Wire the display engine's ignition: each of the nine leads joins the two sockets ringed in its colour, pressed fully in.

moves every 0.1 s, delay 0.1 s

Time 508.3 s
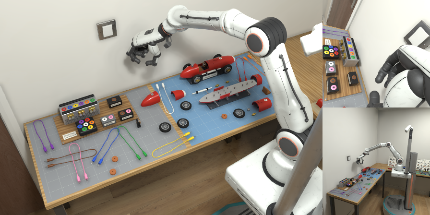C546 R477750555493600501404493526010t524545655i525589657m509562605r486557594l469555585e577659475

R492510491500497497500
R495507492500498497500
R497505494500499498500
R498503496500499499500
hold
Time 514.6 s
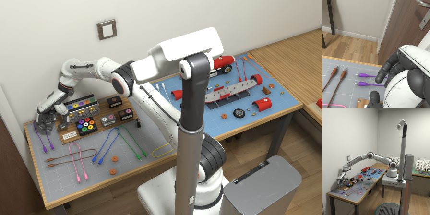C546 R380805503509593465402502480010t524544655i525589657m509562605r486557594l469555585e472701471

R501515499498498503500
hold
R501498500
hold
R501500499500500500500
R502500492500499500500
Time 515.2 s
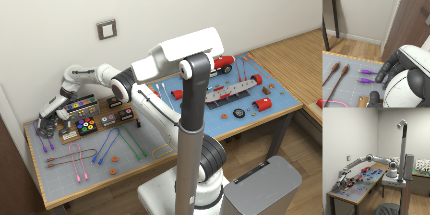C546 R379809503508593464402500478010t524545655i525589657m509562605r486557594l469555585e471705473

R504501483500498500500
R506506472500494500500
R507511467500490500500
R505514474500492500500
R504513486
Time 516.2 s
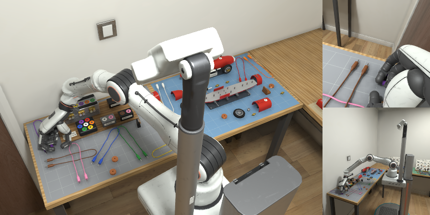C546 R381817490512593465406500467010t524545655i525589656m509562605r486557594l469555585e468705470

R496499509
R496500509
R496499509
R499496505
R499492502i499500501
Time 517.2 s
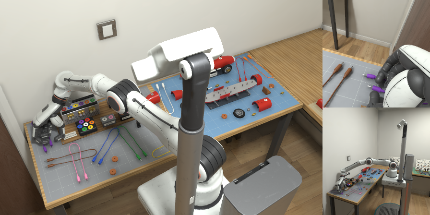C546 R372815498513593465406500467009t524545655i525589657m509562605r486557594l469555585e466725471

R497501501
hold
hold
R501502499500504500500
R501506499500508500500
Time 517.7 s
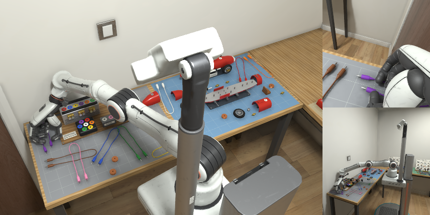C546 R370816499512593465405500467009t524545655i525589656m509562605r486557594l469555585e465726471

R501506499500509500500
R501505499501508501500
R501503500501505501500
R502500500
hold
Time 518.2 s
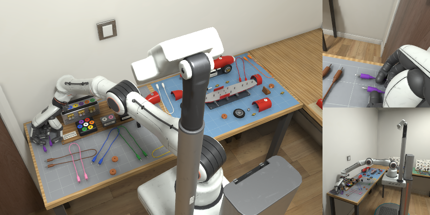C546 R369819498507593463402500480009t525545654i525589656m509562605r486557594l469555585e466718471

hold
Ri500500501
hold
Rt499504500i500495500
hold
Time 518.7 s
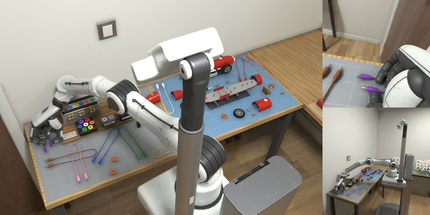C546 R369819498507593463402500480009t525545654i525588657m509562605r486557594l469555585e466717471

Rt500504500
Rt500503500i501495500
Ri501495500
Rt500503500
Rt500503500i500495500
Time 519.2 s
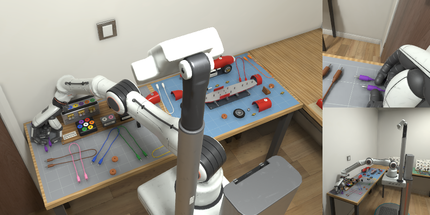C546 R369819499507593464402500480001t525549654i526582657m509562605r486557594l469555585e466717471

Rt500504500i500495500
Rt499499500i500495500
Rt500501499i500497498
Rt500506498i501494497m500500497r500500497l501501497
Rt501510496i502491495m500500495r500500496l501501496
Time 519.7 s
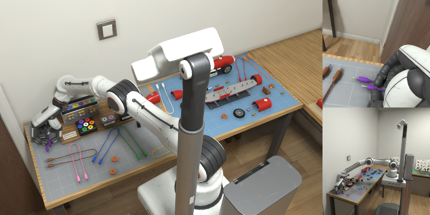C546 R369819498507593463402500480000t524551654i526579657m509562605r486557594l469555585e466718471

Rr500500496
R501500499m500500495r500500496l501501496
Rm500500496r500500496
Rm500500496r500501496l501501497
Rm500500496r500501496l500501497
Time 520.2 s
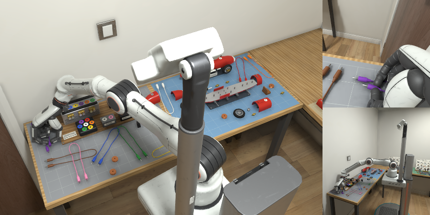C546 R369819499507593463402500480000t525552654i527577656m509562597r486558586l470557578e466718471

Ri501492496m500500496r500501496l500501497
R501494499t500510496m500500496r500501496l500501497
R501485499t501510496m500500496r500501496l500501497
R503476500499499507500t501509496m500501497l500501497
R508473502498498518500t501505498i501495498m500501497r499502498
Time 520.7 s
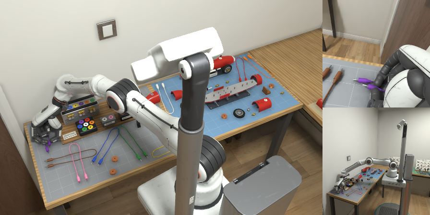C546 R369815498506593463402498480000t525552655i526578656m509562591r486559581l469559574e467712471

R513472505498500525500t500505498m500502498
R517473508500503527500t500506497r499502499
R519475509504507526500t500507497i501493497
R521478510507510524500t501508496i501492496
R523480511510513521500t501509496
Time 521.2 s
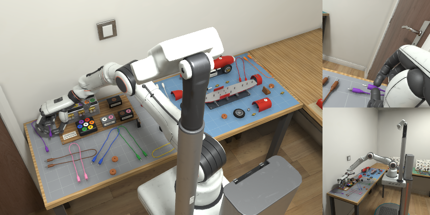C546 R374801502463587469412456483000t524552655i526578657m509564589r485561580l469559572e479692473

R524482511513515517500t501510495i502491495
R523484511517516513500
R522487510520516509500i502490495
R521489511521516504500
R520490511522516501500
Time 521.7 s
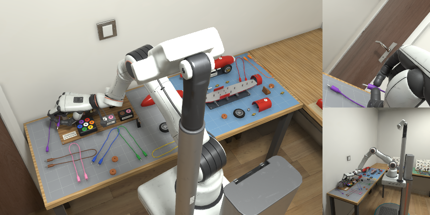C546 R385792510437577509423437490000t524552655i526577657m509564589r485561580l469559572e487675467

R519491510523514498500
R518493509524513495500
R516493510524513493500
R515495509524512491500
R514496510524512489500
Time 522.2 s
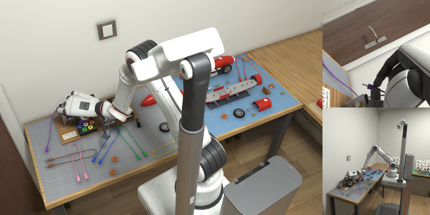C546 R394787519450566556416448485000t524552655i526577657m509564589r485561580l469559572e487666458

R514497509523511487500
R512498508522511485500
R510499507521510483500
R507501505518509484500
R504502503513507488500
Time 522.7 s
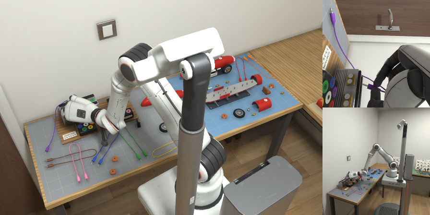C546 R402786525478546586403478487000t524552655i526577657m509564589r485561580l469559572e481665450

R502502500508504492500
Rt501509496i501492495
R501498500t501508497i501493496
Rt501505498i501495497
hold
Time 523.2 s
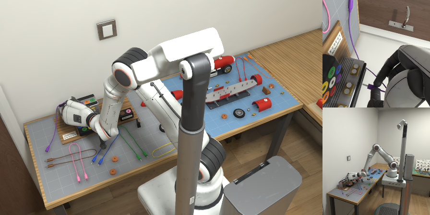C546 R403786526487539591401488490000t525552655i526577657m509564589r485561580l469559572e479666448

hold
R501505499501500499500
R500513499502500497500
R500522499502500496500
R500527499502500497500
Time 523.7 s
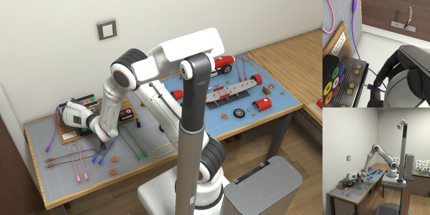C546 R402790526488537592401491490000t525552655i526577657m509564589r485561580l469559572e476670450

R501524499
R501515499
R502509499
R502507500
R501504500
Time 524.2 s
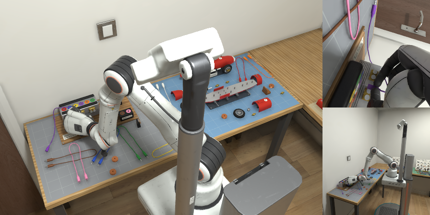C546 R402801525489536593401494490000t525552655i526577657m509564589r485561580l469559572e471678452

R501503500
hold
R502501500
Rt501506498i501494497
Rt501507497i501493496
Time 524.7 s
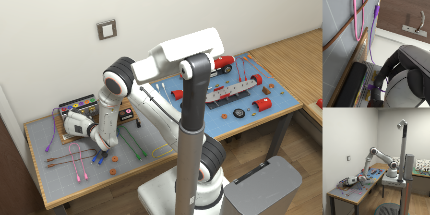C546 R402802526488536593401493490000t524552655i526578657m509564589r485561580l469559572e471678453

Rt502510496i502491495m500500501l500500501
R502501499t502517492i503484491m500499502r500500501l501499502
R502502499t504524487i505477485
Rt504525486i504476484l501500500
R503502500i501475483m500501499r500500499
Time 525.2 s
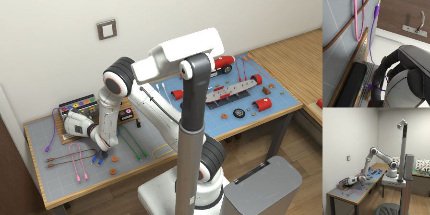C546 R402802525488536592401493490000t523553655i529578657m509563591r486561581l469558574e470679453

R502501500
Rt507525486i505476484
hold
R502501499
hold
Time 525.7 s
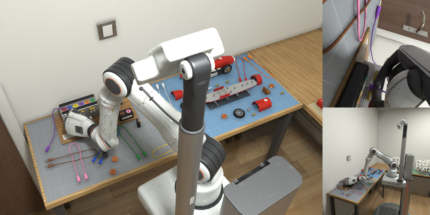C546 R403803526488536592401493490000t522553655i527577657m509564590r486561580l469559573e470679453

hold
R501501500
hold
hold
hold
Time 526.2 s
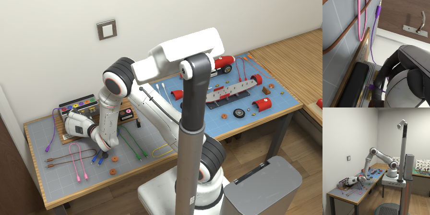C546 R403803526488536592401493490000t523553655i527577657m509564589r486561580l469559573e470679453

R502502499500500501500
R502504499500500502500
R502506499500500503500
R502507499
R502509498499500502500
